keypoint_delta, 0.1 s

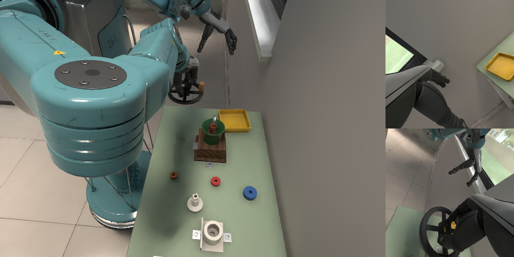R -12 405 523, 0 100 0, 54 0 84, 15, tips 15 26 124, 16 66 125, 7 45 63. L 92 402 750, 0 100 0, -100 0 7, 96, tips 15 12 123, 21 -106 124, 4 -106 125. Base. Camera 1387, 2 74 67, 100 -2 0

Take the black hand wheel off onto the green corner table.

R484540516508500512492500488t501521494i503477492m500500500 L500500500
